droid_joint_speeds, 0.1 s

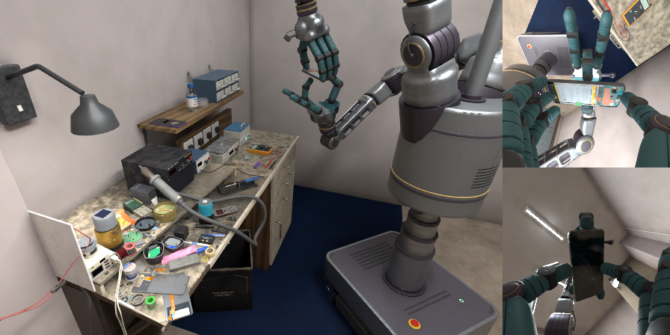R joints 9 113 33 78 70 109 -3, 480 287 1215, 0 31 95, 1 95 -31, 57, tips 0 -43 213, 37 158 212, 0 42 221, -37 165 206. L joints 1 5 -16 120 -2 55 164, 477 301 1252, -1 -29 -96, 100 -1 0, 149, tips 0 92 232, 37 -94 234, 0 -86 236, -37 -75 236. Torso joints 240. Camera -701 1115 1503, 81 -34 -47, -39 -92 -1

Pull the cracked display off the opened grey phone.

[0.00, 0.00, 0.00, 0.00, 0.00, 0.00, 0.00, 0.73, 0.000, 0.011, 0.000, 0.000, 0.000, 0.000, 0.000, 0.000, 0.000, 0.000, 0.000, 0.000, 0.00, 0.00, 0.00, 0.00, 0.00, 0.00, 0.00, 0.34, 0.000, 0.018, 0.000, 0.000, 0.000, 0.000, 0.000, -0.020, -0.003, 0.000, 0.000, 0.000, 0.000]
